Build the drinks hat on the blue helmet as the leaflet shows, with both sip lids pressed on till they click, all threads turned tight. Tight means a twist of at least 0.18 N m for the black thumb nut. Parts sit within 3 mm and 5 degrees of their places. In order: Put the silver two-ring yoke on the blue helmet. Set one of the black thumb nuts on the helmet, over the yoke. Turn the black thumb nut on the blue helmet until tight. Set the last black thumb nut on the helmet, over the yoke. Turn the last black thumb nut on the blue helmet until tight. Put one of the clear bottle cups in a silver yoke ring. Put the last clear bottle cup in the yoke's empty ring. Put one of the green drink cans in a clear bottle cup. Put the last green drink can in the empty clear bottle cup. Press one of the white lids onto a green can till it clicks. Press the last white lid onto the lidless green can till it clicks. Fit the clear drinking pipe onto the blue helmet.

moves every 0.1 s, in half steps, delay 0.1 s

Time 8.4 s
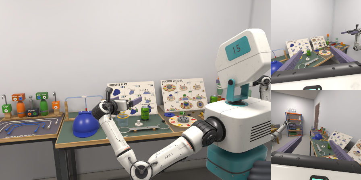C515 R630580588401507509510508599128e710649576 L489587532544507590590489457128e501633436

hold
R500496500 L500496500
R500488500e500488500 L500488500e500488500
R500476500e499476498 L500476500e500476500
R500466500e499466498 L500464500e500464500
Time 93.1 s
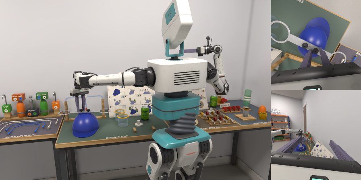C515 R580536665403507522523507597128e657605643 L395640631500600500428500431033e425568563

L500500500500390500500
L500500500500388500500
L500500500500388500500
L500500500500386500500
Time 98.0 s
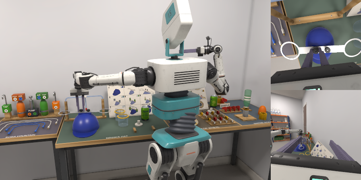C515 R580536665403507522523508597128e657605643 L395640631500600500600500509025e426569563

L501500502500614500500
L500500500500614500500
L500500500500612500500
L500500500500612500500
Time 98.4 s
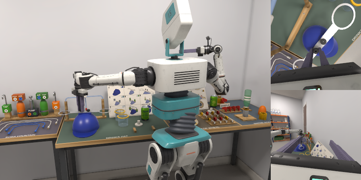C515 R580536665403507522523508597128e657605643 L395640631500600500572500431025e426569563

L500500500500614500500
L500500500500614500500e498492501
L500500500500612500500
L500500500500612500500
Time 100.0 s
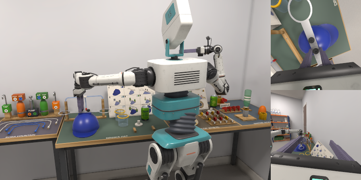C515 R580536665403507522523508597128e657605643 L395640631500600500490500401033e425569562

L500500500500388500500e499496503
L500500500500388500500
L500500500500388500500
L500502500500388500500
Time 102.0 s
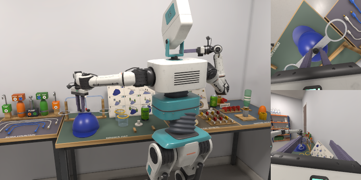C515 R580536665403507522523507597128e657605643 L395640631500600500409500542033e426570562

L500500500500434500500
L500500500500478500500
hold
hold
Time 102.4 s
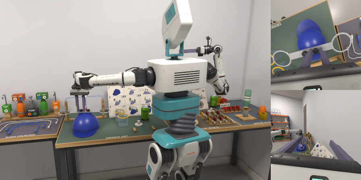C515 R580536665403507522523508597128e657605643 L395640631499600500400499504033e425569562

L500500500500500500467
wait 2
L500500500
L500500500500508500500
L500500500500548500500
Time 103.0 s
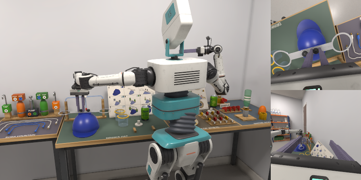C515 R580536665403507522523508597128e657605643 L395640631499600500400499503024e425569562

L500500500500590500500
L500500500500608500500
L500500500500612500500
L500500500500612500500
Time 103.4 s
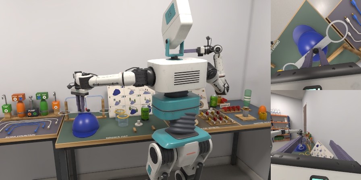C515 R580536665403507522523507597128e657605643 L395640631500600500417499556024e425569562

L500500500500612500500
L500500500500614500500
L500500500500614500500
L500500500500612500500
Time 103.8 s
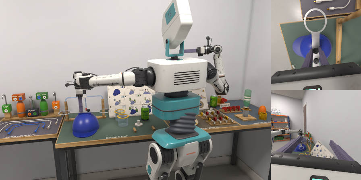C515 R580536665403507522523507597128e657605643 L395641631500600501488499599024e426569562

L500500500500612500500e499494503
L500500500500614500500
L500500500500614500500
L500500500500614500500
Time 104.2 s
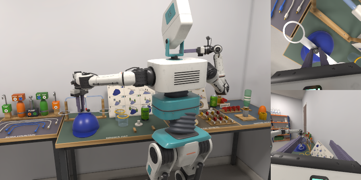C515 R580536665403507522523508597128e657605643 L395641631500600500567499574024e425569563

L500500500500612500500
L500500500500612500500
L500500500500614500500
L500500500500614500500
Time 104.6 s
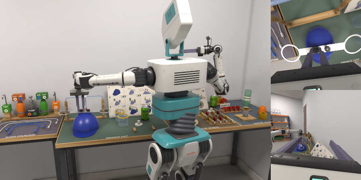C515 R580536665403507522523508597128e657605643 L395641631500600500600500499024e426569563

L500500500500612500500
L500500500500612500500
L500500500500614500500
L500500500500614500500e499490498
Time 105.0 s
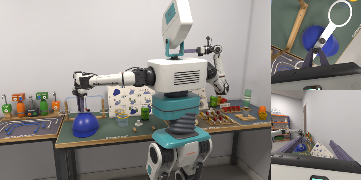C515 R580536665403507522523508597128e657605643 L395641631500600500565500424024e426569563

L500500500500612500500
L500500500500612500500
L500500500500614500500
L500500500500614500500
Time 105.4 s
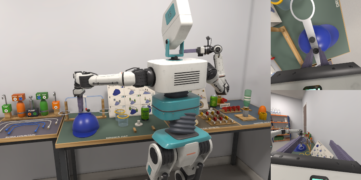C515 R580536665403507522523508597128e658605643 L395641631500600500485500401024e425568563

L500500500500604500510
L500500500500564500509
L500500500500524500500
hold
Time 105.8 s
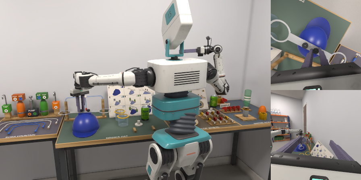C515 R580536665403507522523507597128e658605643 L395641631499600500425500434030e425568563

L500500500500492500500
L500500500500452500500
L500500500500410500500
L500500500500390500500
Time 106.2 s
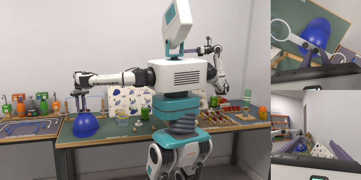C515 R580536665403507522523507597128e657605643 L395641631499600500434499425033e425568563

L500500500500386500500
L500500500500386500500
L500500500500388500500
L501500502500388500500
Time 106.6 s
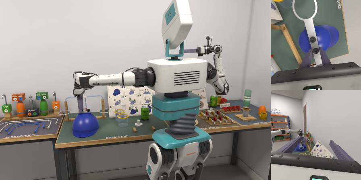C515 R580536665403507522523508597128e657605643 L395641631500600499512499401033e426569563

L500500500500388500500e500494500
L500500500500388500500
L500500500501386502500
L500500500501386502500
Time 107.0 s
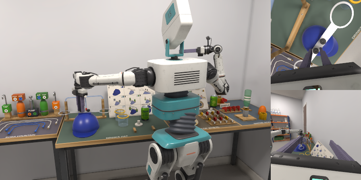C515 R580536665403507522523508597128e657605643 L395641631500600499582499443033e426568563

L500500500500388500500
L500500500500388500500
L500500500500388500500
L500500500500386500500
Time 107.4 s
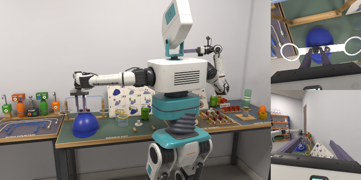C515 R580536665403507522523507597128e657605643 L395641631500600500599500514033e426569563

L500500500500386500500
L500500500500388500500
L500500500501388502500
L500500500500388500500e499494498
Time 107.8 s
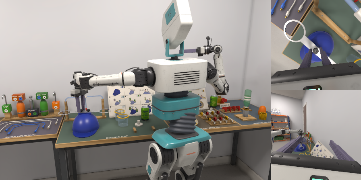C515 R580536665403507522523508597128e657605643 L395641631501600500545500589033e426569563

L500500500500388500500
L500500500500386500500
L500500500500386500500
L500500500500388500500
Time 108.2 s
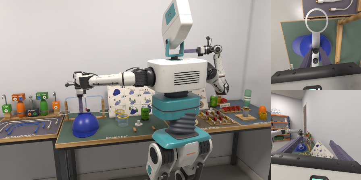C515 R580536665403507522523508597128e657605643 L395641631500600501462499592033e425569562

L500500500500388500500
L500500500500388500500
L500500500500394500500
L500500500500434500500
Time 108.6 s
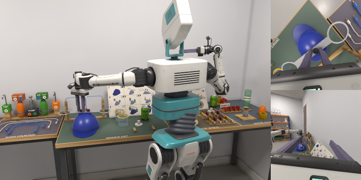C515 R580536665403507522523507597128e657605643 L395641631499600500405499532033e425570562

hold
L500500500499496498500
hold
hold
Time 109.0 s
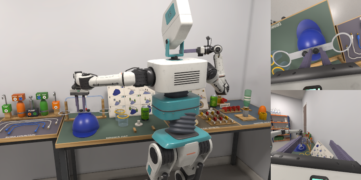C515 R580536665403507522523507597128e657605643 L395641631500600500400500503033e426570563

L500500500500502500467
hold
hold
hold
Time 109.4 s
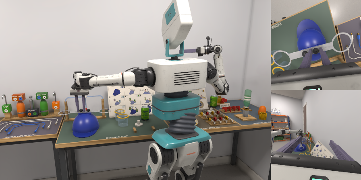C515 R580536665403507522523507597128e657605643 L395641631500600500400500503030e426570563

hold
hold
L500500500500508500500
L500500500500546500500
L500500500500590500500
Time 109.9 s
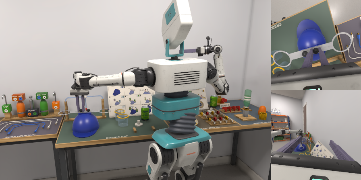C515 R580536665403507522523508597128e657605643 L395641631500600500400500506024e426570563

L500500500500610500500
L500500500500612500500e499490498
L500500500500612500500
L500500500500612500500
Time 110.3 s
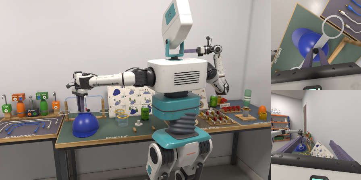C515 R580536665403507522523507597128e658605643 L395641631500600500431500572024e425569563

L500500500502614499500
L500500500502614499500
L500500500500612500500
L500500500500612500500
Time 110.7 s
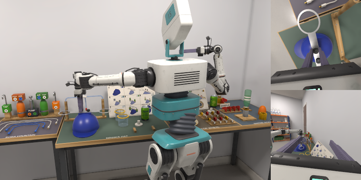C515 R580536665403507522523508597128e658605643 L395641631500600500509500600024e425569563

L500500500500614500500
L500500500500614500500
L500500500500612500500
L501500502500612500500
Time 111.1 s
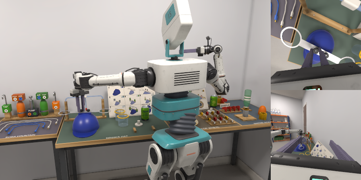C515 R580536665403507522523507597128e658605643 L395641631500600500581500558024e425569563

L501500502500614500500
L501500502500614500500
L501500502500612500500e500492500
L500500500500612500500
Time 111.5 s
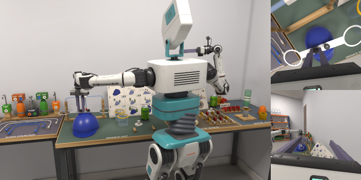C515 R580536665403507522523507597128e658605643 L395641631500600500597500477024e425569563

L500500500500614500500
L501500502500614500500
L501500502500612500500
L501500502500612500500
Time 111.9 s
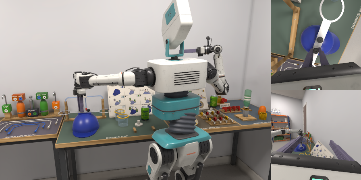C515 R580536665403507522523507597128e657605643 L395641631500600500547500412024e425568563

L500500500500614500500
L500500500500614500500
L500500500500612500500
L500500500500604500510
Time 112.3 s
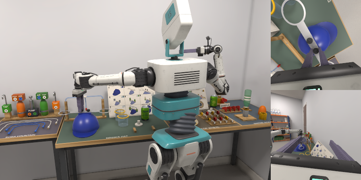C515 R580536665403507522523508597128e657605643 L395641631500600500464500407024e425568563

L500500500500566500509
L500500500500524500500
hold
hold
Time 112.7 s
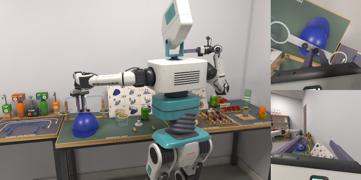C515 R580536665403507522523507597128e657605643 L395641631500600500423500436034e425569563

hold
L500500500500492500500
L500500500500452500500
L502500499500410500500
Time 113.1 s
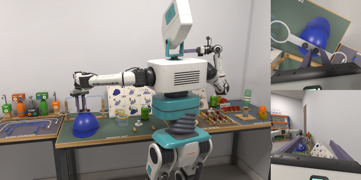C515 R580536665403507522523507597128e657605643 L395641631500600500428500431033e425569563

L502500499500392500500e498492504
L500500500500388500500
L498500501500386500500
L500502500500386500500
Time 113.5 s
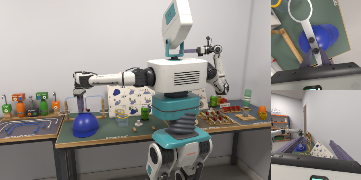C515 R580536665403507522523508597128e657605643 L395641631500600500501500400033e425568563

L500500500500388500500
L500500500500388500500
L500500500500386500500
L500500500502386499500
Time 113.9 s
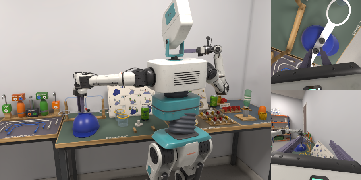C515 R580536665403507522523508597128e657605643 L395641631500600499576500435033e426568563

L500500500502388499500
L500500500500388500500
L500500500500388500500
L500500500500388500500
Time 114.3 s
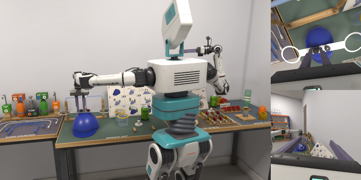C515 R580536665403507522523507597128e657605643 L395641631500600500599500515033e425569563

L500500500500386500500
L500500500500386500500
L500500500500388500500e498492501
L500500500500388500500
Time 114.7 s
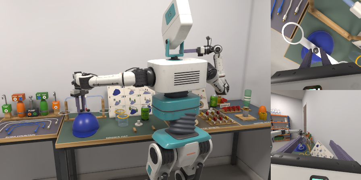C515 R580536665403507522523508597128e657605643 L395641631501600500554499584033e425570563

L500498500500388500500
L500500500500388500500
L500500500500386500500
L500500500500386500500
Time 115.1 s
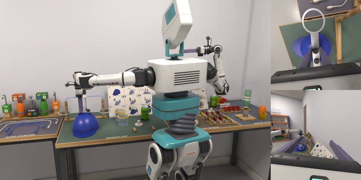C515 R580536665403507522523507597128e657605643 L395641631500600501472499596033e425569562

L500500500499388498500
L500500500499388498500
L500500500500388500500
L500500500500394500500
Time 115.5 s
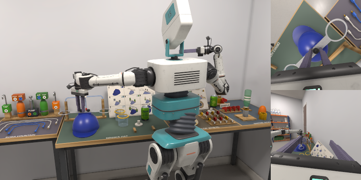C515 R580536665403507522523508597128e657605643 L395641631500600500409500542033e425569563

L500500500500434500500
hold
L500500500500496500500
hold
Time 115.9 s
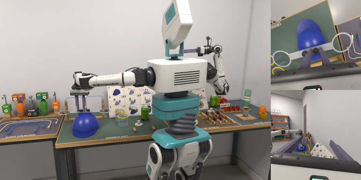C515 R580536665403507522523508597128e657605643 L395641631500600500400500504033e426570562

hold
L500500500500502500467
hold
hold
hold
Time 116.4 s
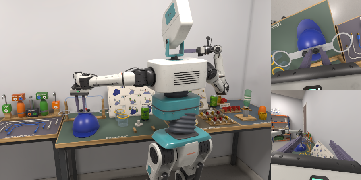C515 R580536665403507522523507597128e657605643 L395641631500600500400500504030e426570562

hold
hold
L500500500500506500500
L500500500500544500500
L500502500500586500500
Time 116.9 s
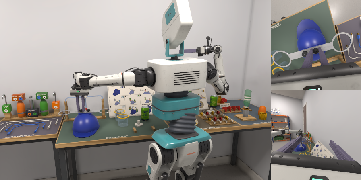C515 R580536665403507522523507597128e657605643 L395641631500600500400500505024e426570562

L500502500500606500500
L500500500500608500500
L500502500500608500500e500494500
L500502500500608500500
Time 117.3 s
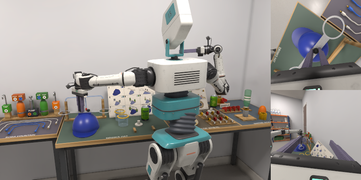C515 R580536665403507522523507597128e657605643 L395641631500600501429500570024e426570562

L500502500500608500500
L500502500500608500500
L500502500500610500500
L500502500500610500500
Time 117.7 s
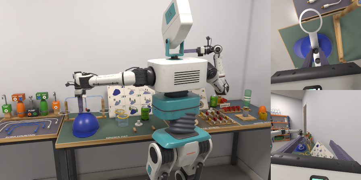C515 R580536665403507522523508597128e657605643 L395641631500600500502499600024e426569563

L500504500500608500500
L500506500500608500500
L500510500500608500500
L500514500500608500500
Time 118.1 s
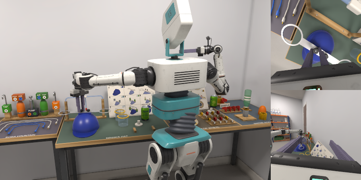C515 R580536665403507522523507597128e657605643 L395641631501600500575500566024e426569563

L500518500500608500500
L500520500500608500500
L500522500500610500500e498498501
L500524500500612500500
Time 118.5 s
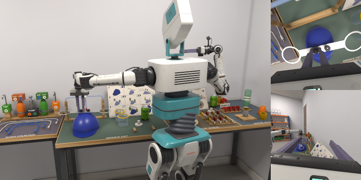C515 R581536665403507522523507597128e657605643 L395641631500600500600500492024e426569563

L500522500499612498500
L501520497497612499500
L499520498500612500500
L500520500499610498500
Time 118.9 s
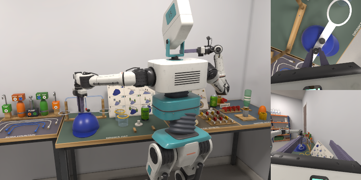C515 R581536665403507522523507597128e657605643 L395642631500600500562500422024e426569563

L499520498500600500500
L500520500500588500500
L497520499498566501500
L496520501500544500500
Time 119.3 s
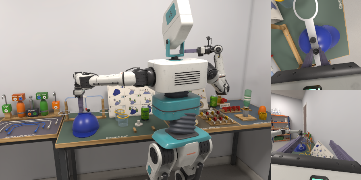C515 R581536665403507522523507597128e657605643 L395642631500600500495500400025e426569563

L496520501500522500500
L496520501498508501500
hold
hold
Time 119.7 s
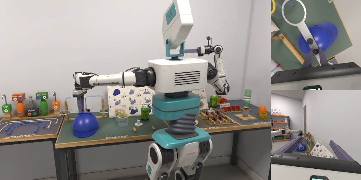C515 R581536665403507522523507597128e657605643 L395642631500600500475500403023e426569563

L496510501500500500510
L496500501
hold
L498498501
